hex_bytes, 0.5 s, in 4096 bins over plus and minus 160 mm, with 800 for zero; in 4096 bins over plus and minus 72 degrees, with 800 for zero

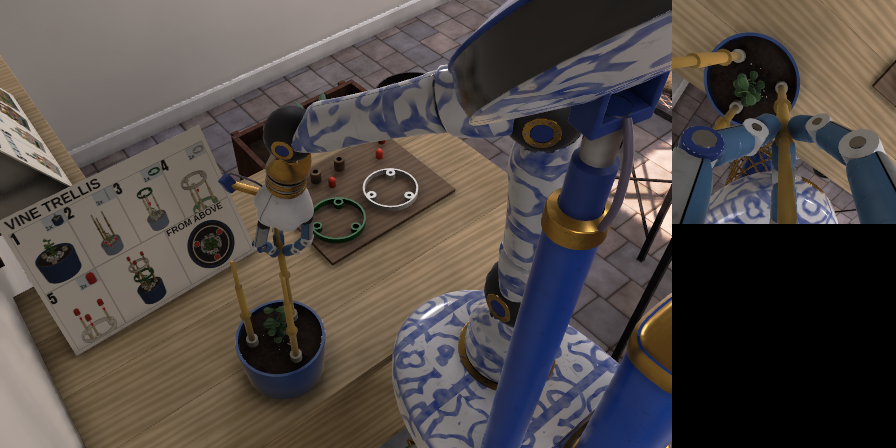R -128 806 688, -17 98 6, 71 8 70, 7, tips 0 -12 147, 9 7 147, -11 6 147. Base. Camera 1101, -3 74 67, 100 5 0

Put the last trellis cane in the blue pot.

7A282199480980B801FFF800800800800800800800800800800800800
